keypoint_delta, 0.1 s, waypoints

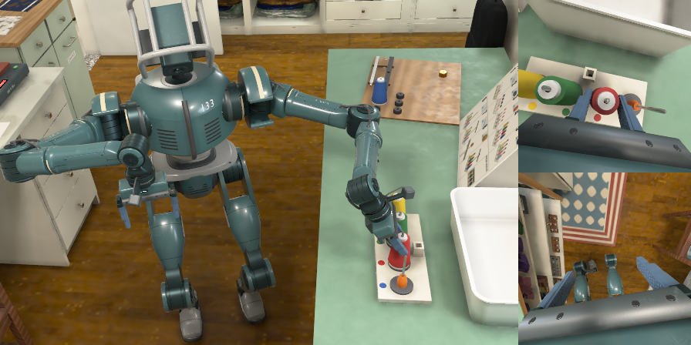R -334 958 1021, 0 100 0, -97 0 -23, 110. L 288 1074 1002, 50 86 -5, -11 1 -99, 44. Base. Camera 1168, -4 63 77, 100 7 0

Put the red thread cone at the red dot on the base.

R500500500 L499500500498499488501499511 B500500500
